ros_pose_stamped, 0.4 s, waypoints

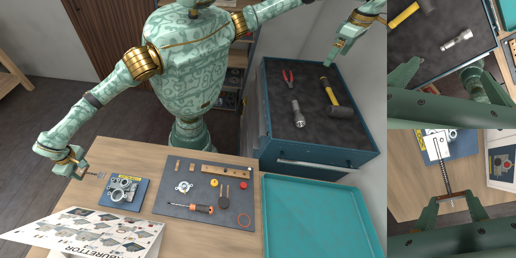R 107 -620 154, 0 0 -100, 68 -73 0, 48. L 458 361 476, 0 0 -100, 0 -100 0, 110. Base. Camera 637 -446 867, -48 36 -80, 60 80 0
right_pose: {position: {x: 0.1068, y: -0.6203, z: 0.1543}, orientation: {x: -0.931, y: -0.365, z: -0.003, w: 0.001}}
right_gripper: {position: 0.0481}
left_pose: {position: {x: 0.4577, y: 0.3610, z: 0.4762}, orientation: {x: 1.000, y: 0.001, z: 0.001, w: 0.001}}
left_gripper: {position: 0.1100}
base: {forward: 0.0000, left: 0.0000, turn_left: 0.000}

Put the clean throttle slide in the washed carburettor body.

right_pose: {position: {x: 0.0939, y: -0.6271, z: 0.0661}, orientation: {x: -0.931, y: -0.365, z: -0.003, w: 0.000}}
right_gripper: {position: 0.0379}
left_pose: {position: {x: 0.4579, y: 0.3610, z: 0.4761}, orientation: {x: 1.000, y: 0.001, z: 0.001, w: 0.001}}
